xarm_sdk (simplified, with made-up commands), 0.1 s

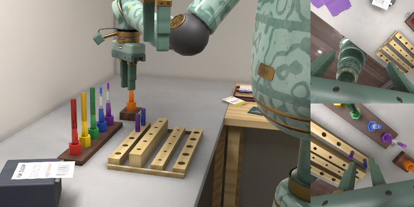R 335 -454 957, 0 1 -100, 37 -93 -1, 28. L 346 -42 1139, 0 0 -100, 0 -100 0, 110. Base. Camera 506 709 1238, -20 -94 -28, -98 21 2
right.set_servo_cartesian([334.7, -453.5, 957.4, -179.7, -0.4, 21.5])
right.set_gripper_position(218)
left.set_servo_cartesian([346.1, -42.2, 1138.8, -180.0, 0.1, 0.0])
left.set_gripper_position(850)
base.move(0.0, 0.0, 0.0)

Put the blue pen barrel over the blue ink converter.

right.set_servo_cartesian([296.6, -465.3, 923.2, -179.8, -0.1, 41.1])
left.set_servo_cartesian([345.9, -42.2, 1138.9, -180.0, 0.0, 0.0])
base.move(-0.1, 0.0, 0.0)
